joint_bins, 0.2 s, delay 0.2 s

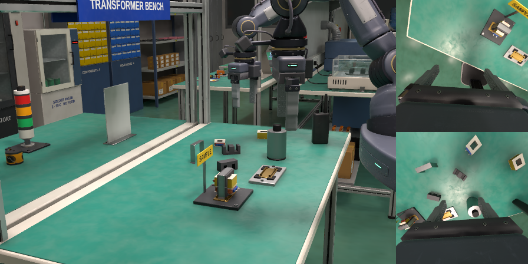R joints -5 29 -6 93 -20 60 49, 491 -241 178, 0 0 -100, -63 -78 0, 77. L joints -1 16 0 98 -22 68 10, 438 264 238, 0 0 -100, 0 -100 0, 110. Torso joints 475. Base. Camera 569 1132 429, 5 -97 -24, -100 -4 -2

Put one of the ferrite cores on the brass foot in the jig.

130 139 121 122 133 119 148 178 128 128 128 128 128 128 128 255 128 128 128 128
